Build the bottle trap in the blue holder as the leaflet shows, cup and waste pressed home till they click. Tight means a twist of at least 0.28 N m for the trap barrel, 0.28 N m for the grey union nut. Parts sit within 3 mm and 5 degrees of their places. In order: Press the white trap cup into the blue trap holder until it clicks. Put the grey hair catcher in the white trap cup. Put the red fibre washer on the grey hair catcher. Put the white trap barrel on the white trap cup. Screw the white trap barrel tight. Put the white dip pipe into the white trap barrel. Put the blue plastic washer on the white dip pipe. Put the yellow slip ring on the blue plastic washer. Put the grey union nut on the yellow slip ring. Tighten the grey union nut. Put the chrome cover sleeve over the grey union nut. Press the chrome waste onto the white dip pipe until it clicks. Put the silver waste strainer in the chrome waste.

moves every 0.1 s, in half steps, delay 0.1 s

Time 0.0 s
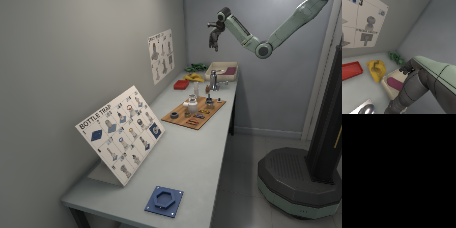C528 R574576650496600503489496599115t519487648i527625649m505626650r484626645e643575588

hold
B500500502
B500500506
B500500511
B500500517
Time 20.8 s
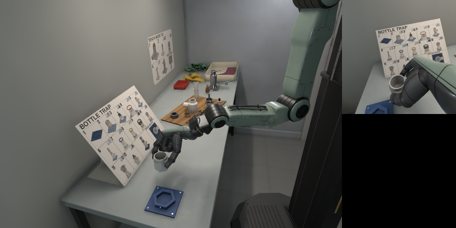C528 R479627399450571451429499571033t519521649i520592650m508554576r486552568e612600435

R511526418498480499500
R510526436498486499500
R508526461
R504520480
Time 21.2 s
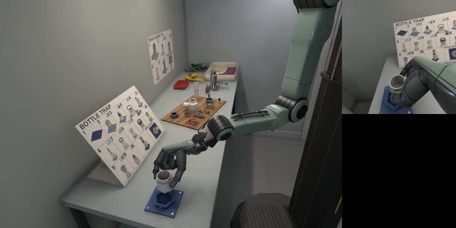C528 R482632381458571444420500560033t519521649i520592650m508554576r486552568e610600434

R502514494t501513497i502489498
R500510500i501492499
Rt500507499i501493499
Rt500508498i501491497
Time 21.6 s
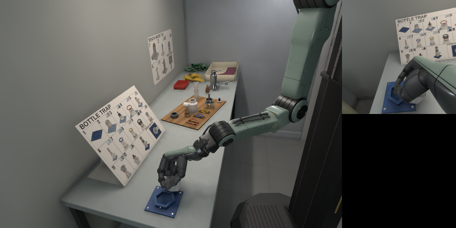C528 R482636379458571444420500560000t522549643i523564645m508554576r486552568e609600434

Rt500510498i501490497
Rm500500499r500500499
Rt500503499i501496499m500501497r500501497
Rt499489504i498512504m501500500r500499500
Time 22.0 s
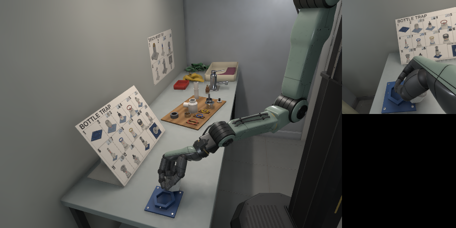C528 R482636379458571444420500560000t521550645i523564646m508554576r486552568e609600434

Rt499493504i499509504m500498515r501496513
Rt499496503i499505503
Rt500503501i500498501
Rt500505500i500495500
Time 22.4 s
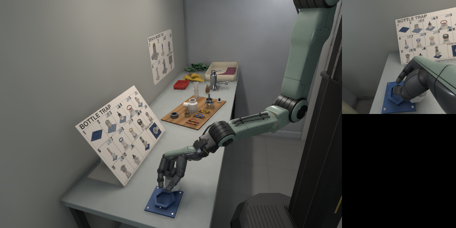C528 R482635379458571444420500560001t520543649i522573650m508552587r487548575e609600434

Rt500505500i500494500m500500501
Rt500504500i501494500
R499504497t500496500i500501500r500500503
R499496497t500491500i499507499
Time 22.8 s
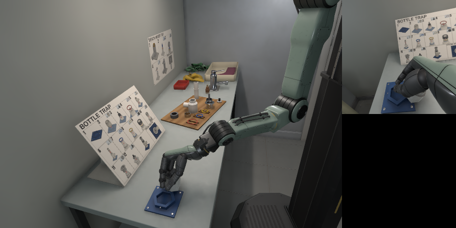C528 R482635379458572444420500560000t520548649i522567651m508553590r487548577e609600434

R498488499t500489500i499510499r499500504
R501476503t500489500i499511500
R505468510497498501500t500489500i499511500r500501500
R511468525492492506500t500489500i499511500r500500499
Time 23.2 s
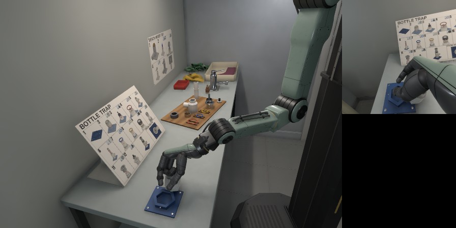C528 R482632379458571444420500560008t520537649i521576650m508553590r486548581e610600434

R515476532486486510500t500489500i499510500
R511486531484484512500t500489500i499510500
R509494526484484510500t500489500i499510500
R507498523484484510500t500489500i500511500
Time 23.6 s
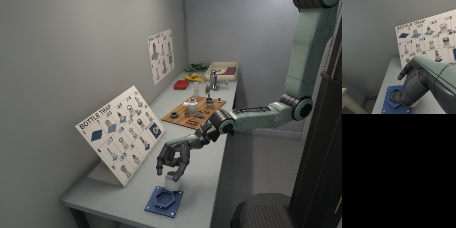C528 R485627384460564434415500552029t519523649i520590650m508553590r486548580e616600437

R508502521484486510500t500489500i500511500
R508504521485488508500i500507500
R508504521486488506500
R507504523486488506500
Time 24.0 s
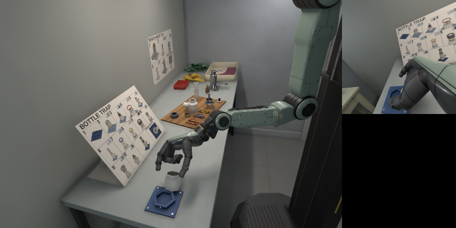C528 R487626389464553423410500543049t519510649i519603650m508553590r486548580e621600438

R509506526486488506500
R508506528486488506500
R509506526488490505500
R508504521493494502500
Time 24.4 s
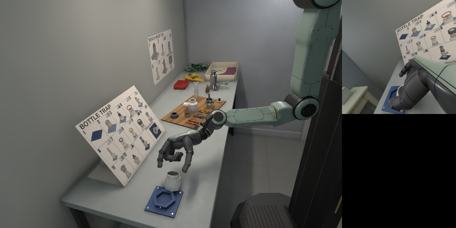C528 R489627394469543415406500534050t519509649i519604650m508553590r486548580e621600437

R506504514497496501500
R502502507
R501500503
hold
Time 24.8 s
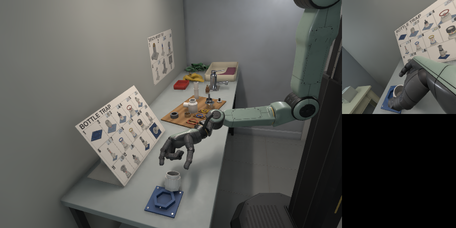C528 R490628398472539413405500531050t519509649i519604650m508553590r486548580e621600437

R500502500
hold
R500500500
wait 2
R500512494498502499500
R497526489496504501500
